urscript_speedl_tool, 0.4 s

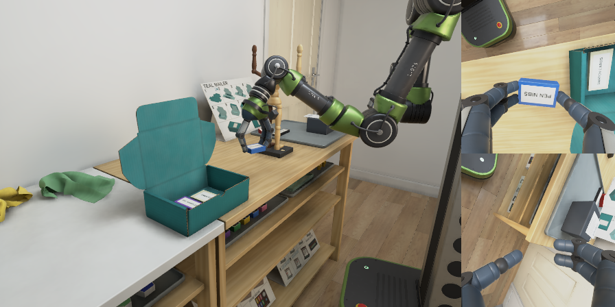R 719 337 1561, -60 79 13, -80 -60 3, 42, tips 0 -30 129, 12 29 131, -12 29 130. L 71 297 945, -1 100 5, -81 2 -59, 54, tips 0 35 145, 12 -36 147, -12 -36 147. Base. Camera 436, 0 32 95, 100 1 0

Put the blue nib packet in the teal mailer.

speedl(in_tool([0.001, 0.000, -0.001, 0.00, 0.00, 0.00]), a=5) # right
rq_move(171) # right
set_thumb([0.000, 0.000, 0.000]) # right
set_index([0.000, 0.000, 0.000]) # right
set_middle([0.000, 0.000, 0.000]) # right
speedl(in_tool([0.042, 0.218, 0.015, 0.26, -0.02, -0.32]), a=5) # left
rq_move(176) # left
set_thumb([0.000, 0.000, 0.000]) # left
set_index([0.000, 0.000, 0.000]) # left
set_middle([0.000, 0.000, 0.000]) # left
set_base([0.000, 0.000, 0.000])
